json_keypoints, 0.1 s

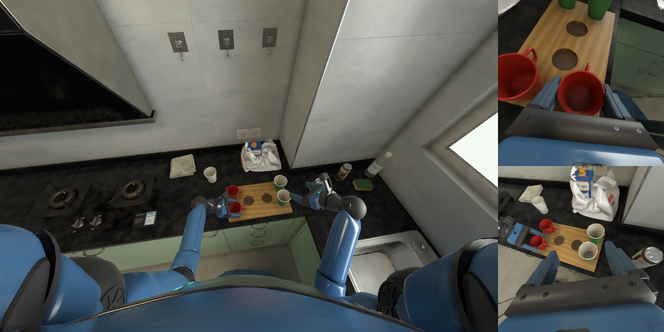R 461 -211 279, 61 45 -65, 59 -80 0, 87. L 467 80 51, 22 -71 -67, -95 -30 0, 74. Base. Head 2 53. Camera 104 2 915, 61 2 -80, 3 -100 0
{"right": {"points": [387.0, -265.7, 356.5, 429.0, -168.5, 278.7, 492.5, -254.5, 279.0]}, "left": {"points": [440.6, 164.7, 131.1, 422.2, 65.5, 50.9, 511.9, 93.7, 50.6]}, "base": [0.0, 0.0, 0.000], "head": [0.029, 0.920]}

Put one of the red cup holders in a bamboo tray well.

{"left": {"points": [441.7, 162.9, 136.7, 424.3, 63.8, 56.6, 512.2, 91.5, 56.3]}, "base": [0.1, 0.0, 0.000]}
